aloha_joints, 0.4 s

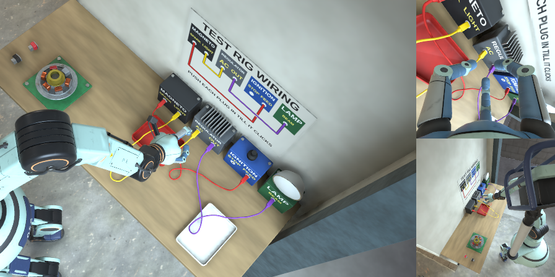R joints -13 26 122 -50 -29 83, 523 223 119, 55 52 -65, 83 -40 39, 37, tips 0 -27 146, 23 13 146, -23 13 146. Torso joints 287. Base. Camera 361 -276 1476, 16 34 -92, 99 -4 16
[-0.226, 0.447, 2.132, -0.865, -0.503, 1.454, 0.26, 0.000, -0.027, 0.146, 0.023, 0.013, 0.146, -0.023, 0.013, 0.146, 0.287, 0.000, 0.000, 0.000]

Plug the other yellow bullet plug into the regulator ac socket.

[-0.193, 0.233, 2.302, -0.865, -0.487, 1.471, 0.31, 0.000, -0.030, 0.147, 0.026, 0.015, 0.146, -0.026, 0.014, 0.146, 0.287, 0.000, 0.000, 0.000]
